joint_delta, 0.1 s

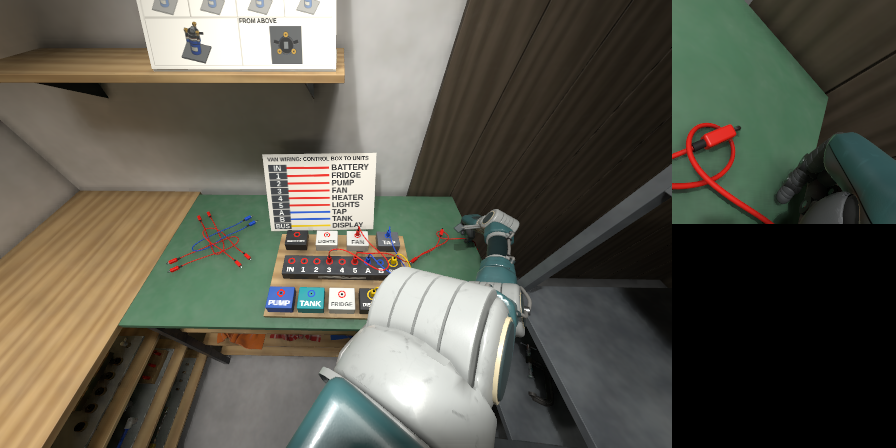R joints -28 37 79 50 48 -47 -39, 9 -802 820, -14 -10 -99, 58 -82 0, 13, tips 15 27 124, 15 67 125, 6 44 74, -10 40 66, -21 39 59. Torso joints 802. Base. Head -54 49. Camera 95 -70 1520, 39 -52 -76, -80 -59 0

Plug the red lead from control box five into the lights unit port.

R502497498496502505495499t500500500i500500500m500500500r500500500l501500500 B500500500
